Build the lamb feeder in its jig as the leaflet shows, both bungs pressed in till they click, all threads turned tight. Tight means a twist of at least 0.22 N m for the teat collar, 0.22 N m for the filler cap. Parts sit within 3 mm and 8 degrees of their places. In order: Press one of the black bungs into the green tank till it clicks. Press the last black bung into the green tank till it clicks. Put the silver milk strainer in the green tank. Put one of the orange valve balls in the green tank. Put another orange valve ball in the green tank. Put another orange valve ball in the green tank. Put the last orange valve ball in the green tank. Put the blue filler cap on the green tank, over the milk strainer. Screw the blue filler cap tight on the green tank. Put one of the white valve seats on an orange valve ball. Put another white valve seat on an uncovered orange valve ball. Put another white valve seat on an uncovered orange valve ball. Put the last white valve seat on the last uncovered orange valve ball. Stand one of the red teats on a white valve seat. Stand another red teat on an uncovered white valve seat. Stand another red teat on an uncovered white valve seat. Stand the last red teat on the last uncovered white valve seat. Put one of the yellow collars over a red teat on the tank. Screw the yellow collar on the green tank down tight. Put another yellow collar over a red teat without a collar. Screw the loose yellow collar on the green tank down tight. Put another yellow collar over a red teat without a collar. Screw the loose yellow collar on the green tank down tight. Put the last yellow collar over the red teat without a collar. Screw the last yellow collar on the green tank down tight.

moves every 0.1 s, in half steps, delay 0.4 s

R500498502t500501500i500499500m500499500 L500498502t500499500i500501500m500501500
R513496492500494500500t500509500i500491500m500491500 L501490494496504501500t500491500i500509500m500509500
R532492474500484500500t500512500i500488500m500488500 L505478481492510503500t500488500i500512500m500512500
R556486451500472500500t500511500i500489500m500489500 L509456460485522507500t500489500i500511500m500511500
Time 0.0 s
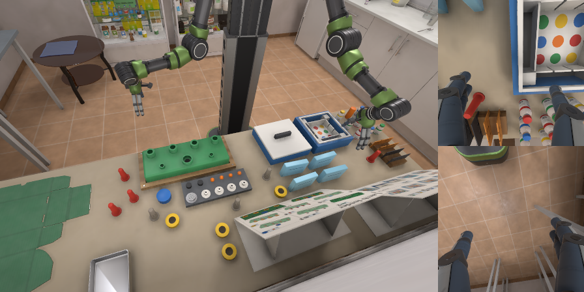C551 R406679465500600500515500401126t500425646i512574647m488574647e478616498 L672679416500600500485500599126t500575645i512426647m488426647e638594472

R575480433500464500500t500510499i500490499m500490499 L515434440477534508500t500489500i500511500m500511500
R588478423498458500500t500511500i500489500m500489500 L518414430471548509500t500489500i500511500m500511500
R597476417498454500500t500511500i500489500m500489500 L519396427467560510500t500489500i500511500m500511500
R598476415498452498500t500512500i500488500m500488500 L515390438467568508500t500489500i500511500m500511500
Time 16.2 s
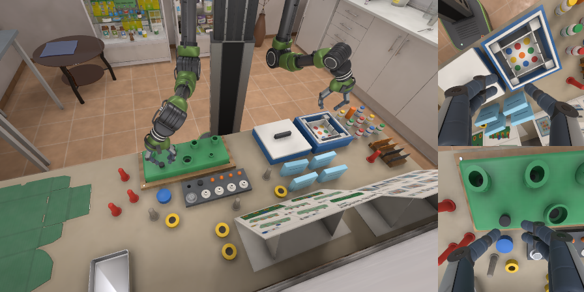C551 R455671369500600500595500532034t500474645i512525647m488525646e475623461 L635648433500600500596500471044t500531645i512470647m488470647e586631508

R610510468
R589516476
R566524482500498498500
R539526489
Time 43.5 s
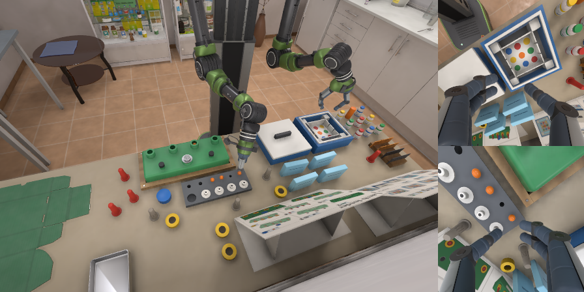C551 R532676370500600500526500596029t500476646i512522647m488522647e495622463 L635648433500600500596500471044t500531645i512470647m488470647e586631508

R498560502
R498552502
R498540502
R498530502t500504500i500496500m500496500
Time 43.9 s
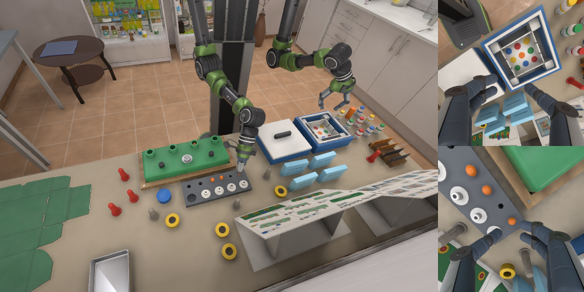C551 R532684370500600500526500596029t500476646i512522647m488522647e495622463 L635648433500600500596500471044t500531645i512470647m488470647e586631508

R498520502t500505500i500495500m500495500
Rt500505500i500495500m500495500
Rt500505500i500495500m500495500
Rt500505500i500495500m500495500
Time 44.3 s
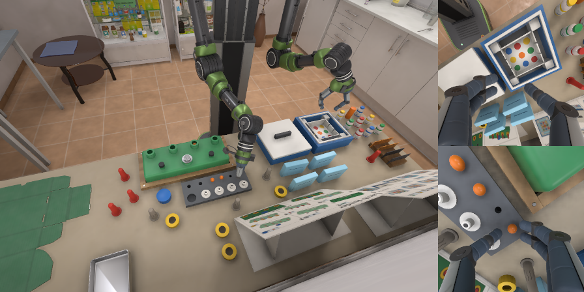C551 R532692370500600500526500596028t500477645i512522647m488522647e496621462 L635648433500600500596500471044t500531645i512470647m488470647e586631508

R498500502t500505500i500495500m500495500
Rt500505500i500495500m500495500
Rt500505500i500495500m500495500
Rt500501499i500499499m500499499
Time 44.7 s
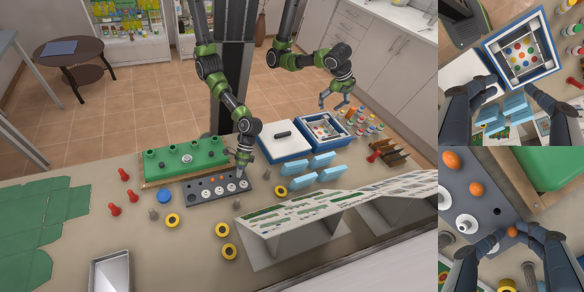C551 R532693370500600500526500596015t500483645i512515647m488515647e496621462 L635648433500600500596500471044t500531645i512470647m488470647e586631508

Rt500504498i500497498m500496498
Rt500507497i500495498m500495498
Rm500495498
hold
R498490502i500495498m500495498
